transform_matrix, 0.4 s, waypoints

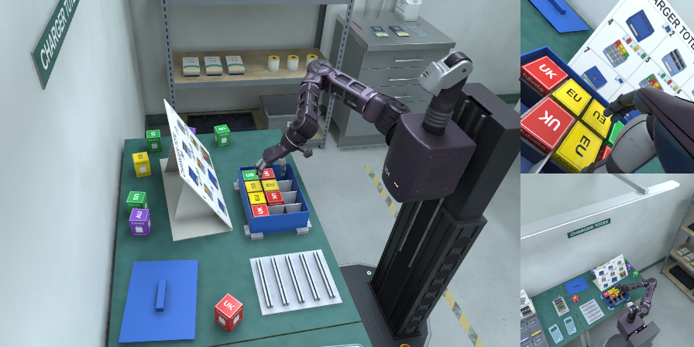R 449 -179 122, 1 -1 -100, 100 1 1, 64, tips 12 1 105, 20 78 105, 6 78 105, -8 34 55, -18 33 50. Base. Camera 737 810 998, -19 -74 -65, -98 20 6
matrix: -0.009 1.000 0.015 0.449 1.000 0.009 -0.009 -0.179 -0.009 0.015 -1.000 0.122; gripper: 0.064; thumb: 0.012 0.001 0.105; index: 0.020 0.078 0.105; middle: 0.006 0.078 0.105; ring: -0.008 0.034 0.055; little: -0.018 0.033 0.050
base: 0.000 0.000 0.000

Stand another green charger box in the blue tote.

matrix: 0.019 1.000 0.012 0.430 1.000 -0.019 -0.014 -0.202 -0.014 0.013 -1.000 0.280; gripper: 0.066; thumb: 0.012 0.000 0.105; middle: 0.005 0.079 0.105; little: -0.017 0.033 0.050
